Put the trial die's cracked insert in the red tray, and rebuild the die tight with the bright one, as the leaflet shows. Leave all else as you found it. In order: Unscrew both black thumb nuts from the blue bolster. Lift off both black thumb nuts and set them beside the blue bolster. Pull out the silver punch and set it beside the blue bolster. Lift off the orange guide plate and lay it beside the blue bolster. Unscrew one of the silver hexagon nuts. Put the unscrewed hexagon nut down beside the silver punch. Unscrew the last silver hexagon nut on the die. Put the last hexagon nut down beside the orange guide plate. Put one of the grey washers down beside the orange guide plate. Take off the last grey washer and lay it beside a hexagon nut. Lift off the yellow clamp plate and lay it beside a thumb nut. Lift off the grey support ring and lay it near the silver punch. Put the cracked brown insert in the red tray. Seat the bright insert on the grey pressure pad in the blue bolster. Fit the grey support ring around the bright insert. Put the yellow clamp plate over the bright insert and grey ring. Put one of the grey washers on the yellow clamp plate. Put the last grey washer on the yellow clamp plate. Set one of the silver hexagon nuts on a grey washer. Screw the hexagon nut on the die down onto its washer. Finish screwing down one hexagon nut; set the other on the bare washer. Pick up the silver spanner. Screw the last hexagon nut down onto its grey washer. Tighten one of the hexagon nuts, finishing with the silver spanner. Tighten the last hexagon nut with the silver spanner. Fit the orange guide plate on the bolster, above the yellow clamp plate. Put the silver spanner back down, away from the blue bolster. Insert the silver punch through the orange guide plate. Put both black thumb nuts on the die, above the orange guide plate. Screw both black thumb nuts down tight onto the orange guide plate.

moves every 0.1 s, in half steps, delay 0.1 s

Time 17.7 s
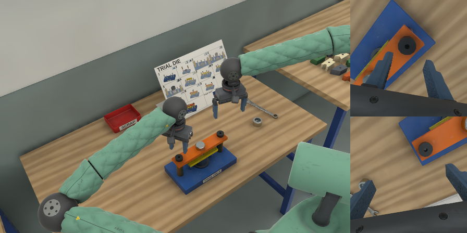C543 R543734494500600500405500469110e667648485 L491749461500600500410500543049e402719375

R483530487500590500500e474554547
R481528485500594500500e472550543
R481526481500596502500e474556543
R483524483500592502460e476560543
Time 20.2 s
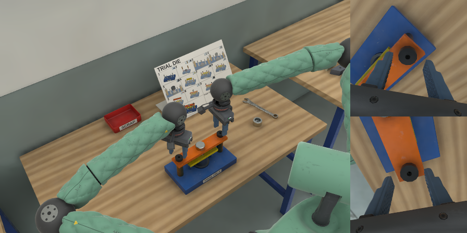C543 R534753487501600500449500586048e658676505 L490753457500600501409500542049e401721371

R504524500500500500460 L504524500500500500460
R504510498500500500460 L504508498500500500460
R502500496500500502460 L504498498500500502460
R502496498500500502460 L500496498500500502469
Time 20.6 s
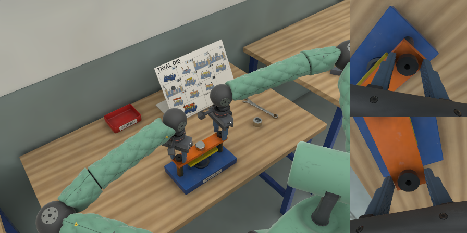C543 R534759488501600500449500586044e657679507 L490759457501600500409501542031e400724371

R502496498500498500490
R502496498500500500490
R502496498500492500490 L500496498500492500500
R502496498500454500500e495524512 L500496500500454500500
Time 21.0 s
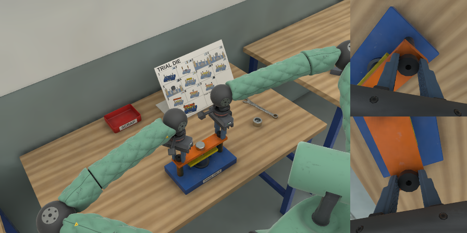C543 R534759488500600500449500586031e657679507 L490759457500600500409500542030e400724371

R502496498500412500500e499540518 L500496500500414500500
R502496498500394500500e497542518 L500496500500396500500
R502496498500390500500e495540516 L500496500500392500500
R502496498500394500500e497540516 L498496500500394500500
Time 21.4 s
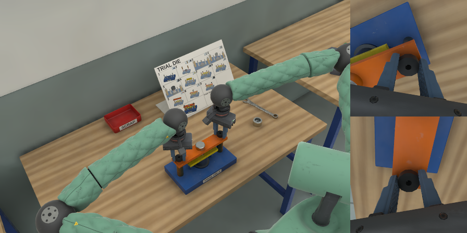C543 R534759488500600500412500547031e658684509 L491759456500600500400500490030e401722371

R502496498500392500500 L498496498500394500500
R502496498500390500500 L498496498500392500500e502488500
R500496498500392500500e492508504 L498496498500394502500
R500496498500394500500 L498496498500394502500
